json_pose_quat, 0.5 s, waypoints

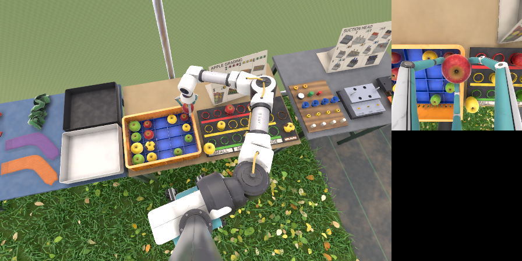R 574 -203 178, 10 -2 -99, -65 -76 -5, 67, tips 0 -40 198, 33 20 199, -35 21 199. Base. Camera 30 -30 1252, 33 -14 -93, -39 -92 0
{"arm": {"position": [0.574, -0.203, 0.178], "rotation": [0.010, -0.936, 0.347, -0.051], "gripper": 0.067, "thumb": [0.000, -0.040, 0.198], "index": [0.033, 0.020, 0.199], "middle": [-0.035, 0.021, 0.199]}, "base": [0.000, 0.000, 0.000]}

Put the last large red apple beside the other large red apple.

{"arm": {"position": [0.544, -0.342, 0.166], "rotation": [0.008, -0.941, 0.335, -0.051], "gripper": 0.053, "thumb": [0.000, -0.014, 0.193], "index": [0.001, 0.000, 0.189], "middle": [-0.001, -0.002, 0.189]}}
